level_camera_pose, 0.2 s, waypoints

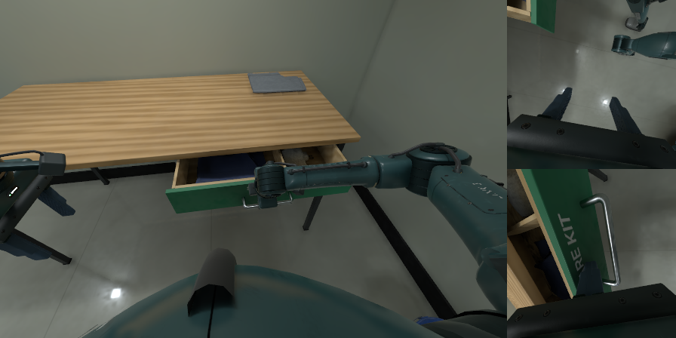R 25 498 382, -7 86 51, 12 51 -85, 0. L -348 313 157, 0 100 1, 15 1 -99, 70. Base. Head -9 46. Camera 1238, 0 72 70, 100 0 0
R506624345493586551512551415000 L413578289500600501515501401070 B500500500 E500500

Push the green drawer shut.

R505624352492584554512554417000 E500499
